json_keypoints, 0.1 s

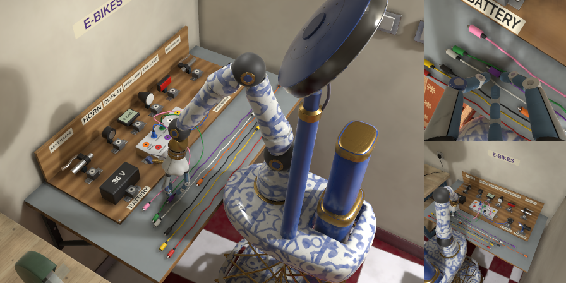R 362 205 44, 0 27 -96, 0 -96 -27, 22, tips 0 -19 147, 16 10 146, -16 9 147. Base. Camera -337 1016 1387, 38 -58 -72, -84 -54 -1
{"arm": {"points": [362.3, 172.0, 159.2, 362.2, 224.7, 49.4, 362.0, 184.7, 38.1], "thumb": [0.0, -18.7, 146.9], "index": [16.1, 9.6, 146.4], "middle": [-16.4, 9.4, 147.0]}, "base": [0.0, 0.0, 0.000]}

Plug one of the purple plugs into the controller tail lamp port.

{"arm": {"points": [362.3, 174.7, 142.7, 362.8, 227.2, 32.8, 362.3, 187.3, 21.6], "index": [16.0, 9.6, 146.4], "middle": [-16.3, 9.1, 147.1]}, "base": [0.1, 0.0, 0.000]}
